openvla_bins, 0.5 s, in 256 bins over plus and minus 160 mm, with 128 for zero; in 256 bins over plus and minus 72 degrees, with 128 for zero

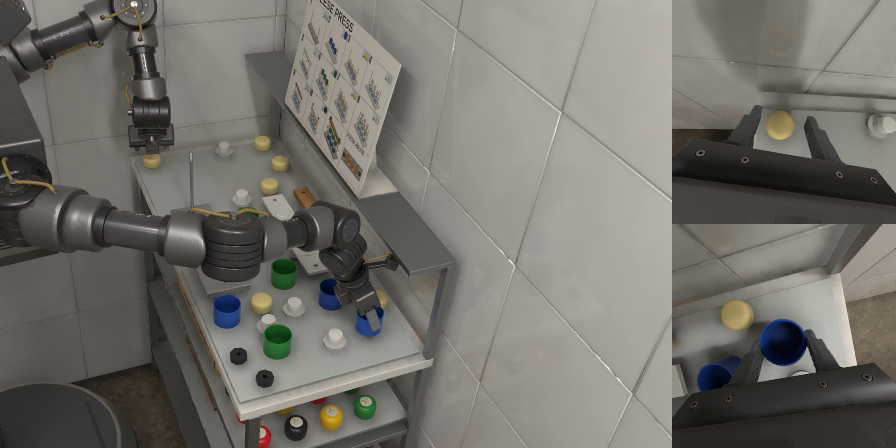R 68 191 1678, 26 67 70, 40 58 -71, 57. L -489 -207 2093, -23 17 96, 97 -8 25, 60. Base. Camera 1219, 9 -79 -60

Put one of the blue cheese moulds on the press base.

51 95 122 128 150 139 123 128 128 128 128 128 128 139 128 128 128
